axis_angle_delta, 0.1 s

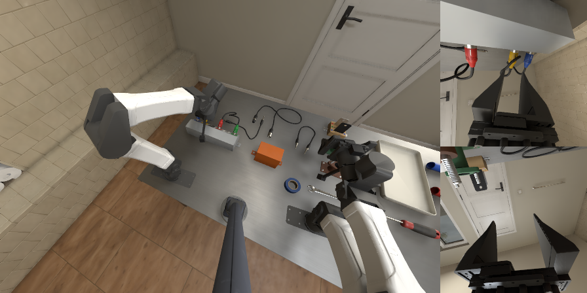R 344 -297 145, 99 7 -10, -8 100 -4, 75. L 344 250 102, 66 28 -70, -14 96 25, 33. Camera -96 22 630, 49 17 -85, 33 -94 0

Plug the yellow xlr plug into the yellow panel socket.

right position: 0.0 0.0 0.0
left position: -0.2 0.0 2.5; rotation: 0.33 -0.89 0.31 0.1
